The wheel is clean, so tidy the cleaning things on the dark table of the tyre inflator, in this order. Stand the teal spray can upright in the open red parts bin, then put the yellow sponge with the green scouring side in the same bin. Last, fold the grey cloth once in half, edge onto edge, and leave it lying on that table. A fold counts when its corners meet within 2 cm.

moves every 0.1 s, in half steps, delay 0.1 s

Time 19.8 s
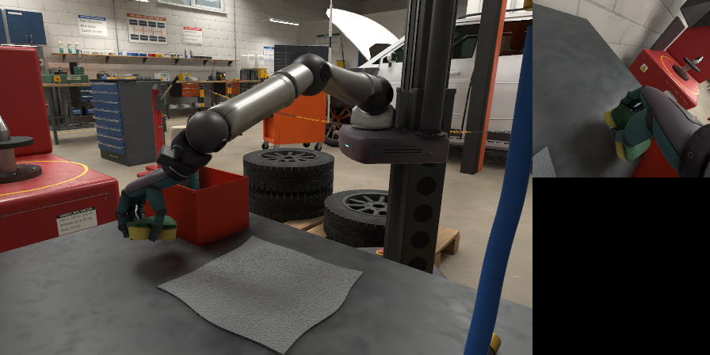C515 R436565418489599492403491523036t516521624i521572625m504573625r487570622l472570609e525493485

R507358507t499504500i500497500m500498500e511428515
R517368529499500497500t499504500e512404528
R531386553499504494500t500505499r501497500
R547422583498506492500t500505499
R560460607498508489500t500505499
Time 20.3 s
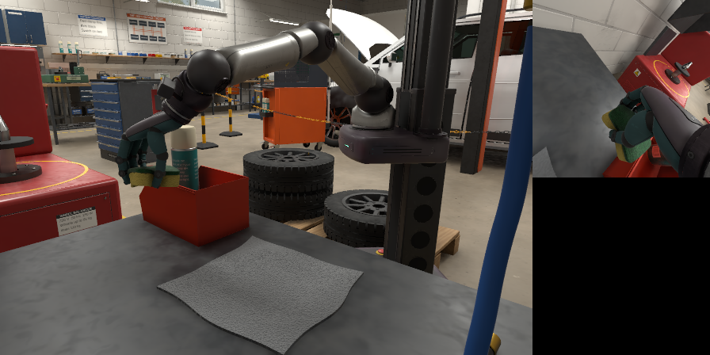C515 R440540424491599491403493524041t516516625i521573625m504573626r487569622l473568609e528471492

R567490621496510488500i500498500
R569504625496510488500e539394571
R564508615498510489500t500506500
R557508600498508489500
R543506576498506492500
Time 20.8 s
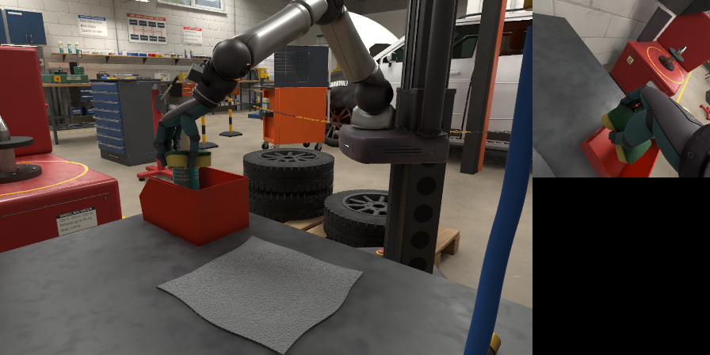C515 R453540447498599489405501530044t515514625i521574626m504573626r488568622l473568609e536450506

R530504552499504494500
R518502530
hold
hold
hold
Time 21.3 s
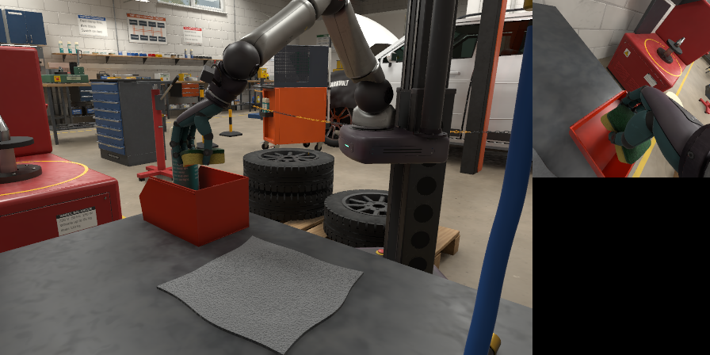C515 R456541453500599489405503532044t515514625i521574626m504573626r488568622l473568609e538446510

hold
R502508501501500498500
R502522501499500497500
R502548501498500496500
R503574502498500496500
R503602502498500496500e474542467
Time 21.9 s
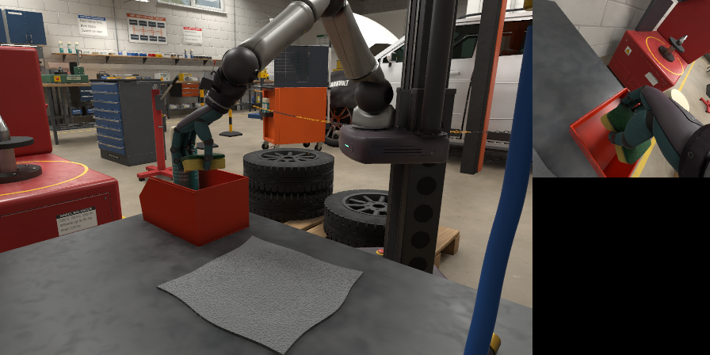C515 R457547453502599488405505532044t515514625i521574626m504573626r488568622l473568609e535449508

R502622504e472554456
R503624502e474558453
R503614502e477558455
R503590502e482550463
R502570501e486542471
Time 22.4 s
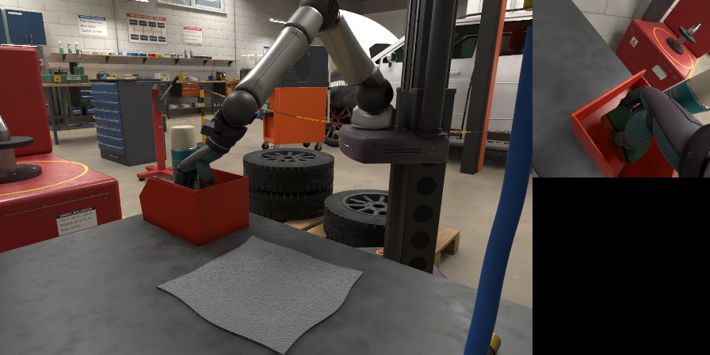C515 R457570453503599488406507532044t515514625i521574626m504573626r488568622l473568609e531459500

R502552501500500500500e490532479
R501538503t500507499e493526483
R501522503t500502500i500503500m500504500r500504500l499507501
Rt500493500i500513500m500514500r500516501l499516501
R502502501t500487500i500518500m500520500r500520501l499523498
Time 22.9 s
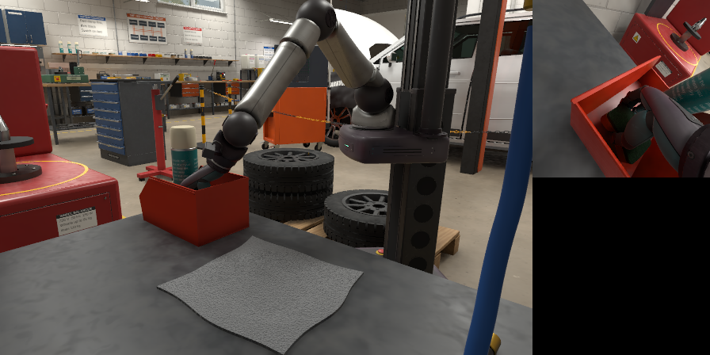C515 R457578454503599488406507532050t515512625i521577626m504576626r488571622l472572610e529463497

Rt500488499i500515499m500517499r500518499l500520496
Rt500491499i500511499r500513498
Rt500497499i500503499m500503499r500507499
hold
Rt500501500i500498500m500499500
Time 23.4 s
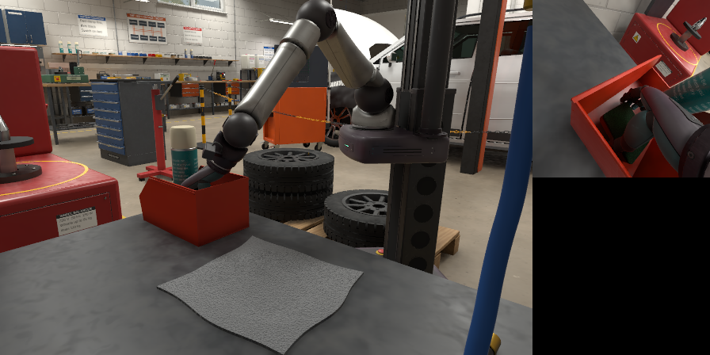C515 R457578453503599488406507532081t515499624i521594625m504595625r487595622l472595607e529464497

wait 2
R502488501t500498500i500502500m500502500r500502500l500502499
R502474501
R501448503
R501422503
R501394503l501500500e519446540
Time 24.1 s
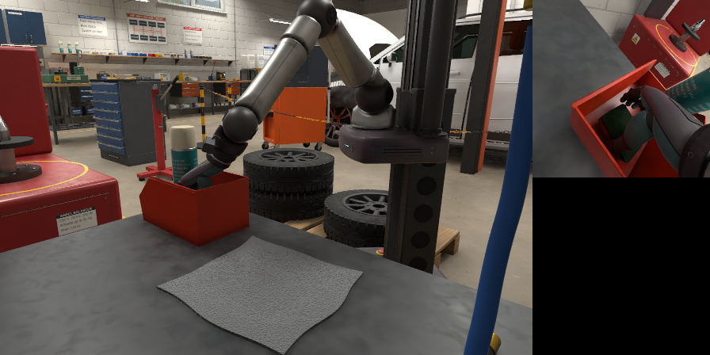C515 R457572454503599488406507532084t515497624i521596625m504597625r487597622l472597606e530460500

R502372501e525440544
R504358498e529438547
R506358495500498500500e530442545
R515380481502488501500e529454535
R528410466503476502500e526468523
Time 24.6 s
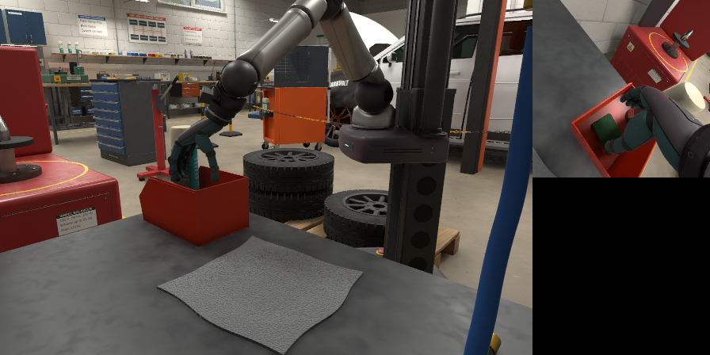C515 R457546453503599488405506531084t515497624i521596625m504597625r487597622l473597606e536448509

R539448451505466503500e520480509
R545474441505458503500e514490500
R548494434505452503500e510496492
R551502430507450505500e507502490
R553506430505450506500e504504488
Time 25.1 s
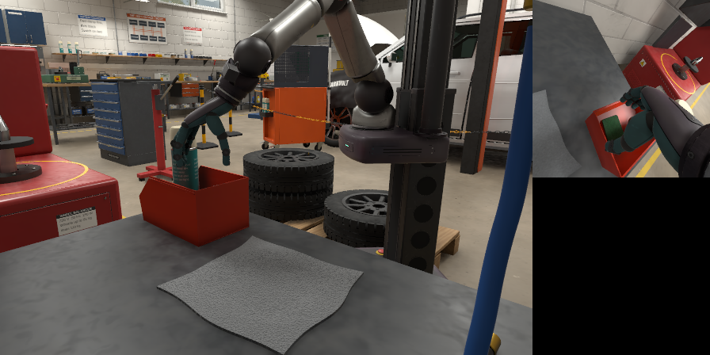C515 R466540441503600493400504503084t515497624i521596625m504597625r487597622l473597606e539445509

R553510430505450506500e502508487
R553512430505450506500e500510486
R553514430507450505500e497512483
R551518433507450505500e493516483
R551522433507450505500t500507500i500494500m500495500r500496500l500499501e491518482
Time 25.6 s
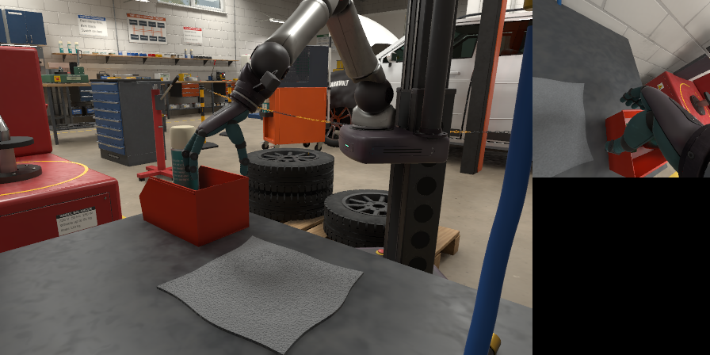C515 R476543427501600498405501469084t515497624i521596625m504597625r487597622l473597606e539447506

R553534430504452505500l500494503
R559546422504454505500t500507500i500494500m500495500r500496500l500493503
R564562415504456505500t500502500i500499500m500499500r500495500l500495502
R567576410505460503500t500506500i500496500m500498500r500495500l500498501
R567590413505462503500t500501500i500498500m500496500
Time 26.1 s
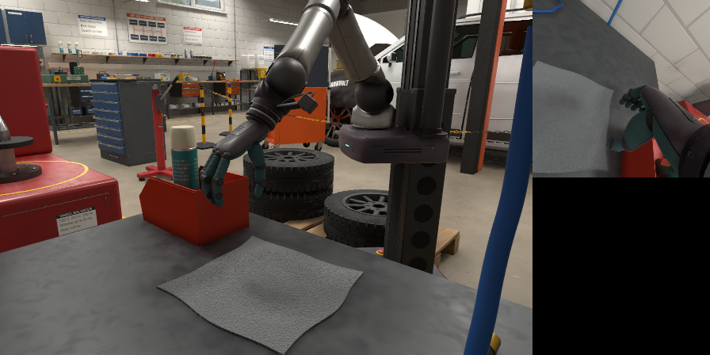C515 R487553411498600502420500441070t515505624i521589625m504591625r488590622l472591609e537454499

R565594416505464503500t500505500i500496500m500498500e499574431
R558590426502466504500t500499500i500500501m500498500
R549580436502470504500
R537560453501478503500i500501500
R527542468501484503500
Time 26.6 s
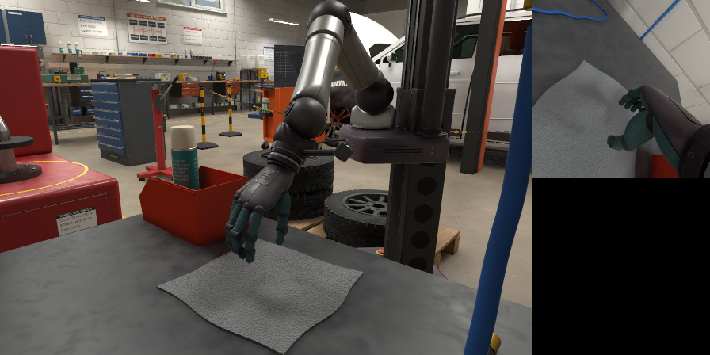C515 R498570396495600505435500424066t515506624i521588626m504588625r488588622l472590609e536468487

R514522483
hold
hold
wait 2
R502504501
R503512499
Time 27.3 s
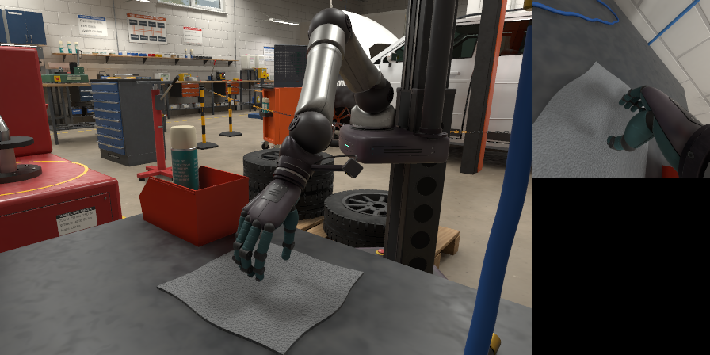C515 R499573394494600504438500422067t515506624i521588625m504588625r488588622l472590609e536471486

R501526498
R502536497
R501536498
R503530499
R501516498
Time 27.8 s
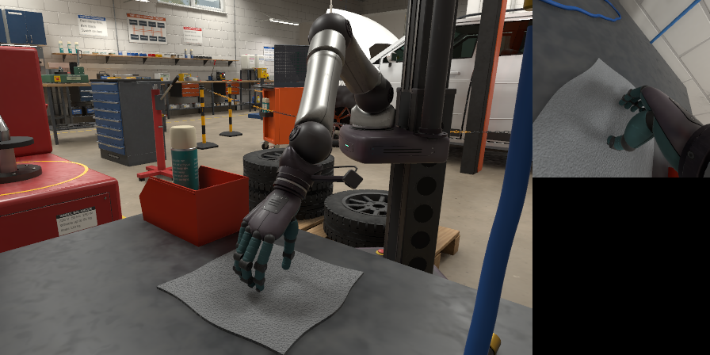C515 R499579393494600504438500422067t515506624i521588625m504588625r488588622l472590609e536475483

hold
hold
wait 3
R501502503t500500501
R501504503
R501506503i500501500
